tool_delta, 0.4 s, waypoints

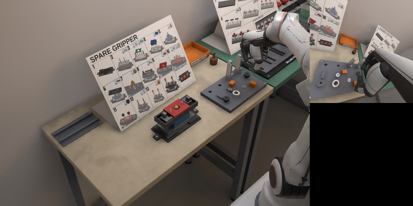R 337 818 1113, -1 100 5, -21 -5 98, 13, tips 25 42 155, 25 91 156, 9 62 105, -14 57 94, -30 56 85. Base. Camera 942, -3 67 74, 100 4 0

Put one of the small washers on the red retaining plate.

R503495611499501500500i500501500m500500500r500500499l500500500 B500500500
